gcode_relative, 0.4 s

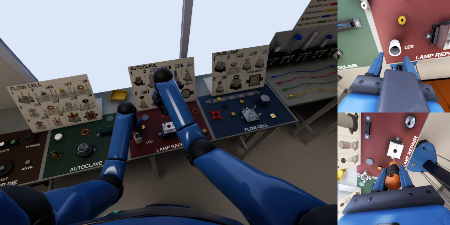R 574 53 248, 1 0 -100, -73 -69 0, 32. L 507 211 112, 0 0 -100, -5 -100 0, 56. Base. Camera 102 4 910, 57 3 -82, 6 -100 0

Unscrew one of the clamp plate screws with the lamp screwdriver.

T1 G91 G1 X1.0 Y-0.1 Z-0.2 A0.0 B0.0 C-51.8 S0.2
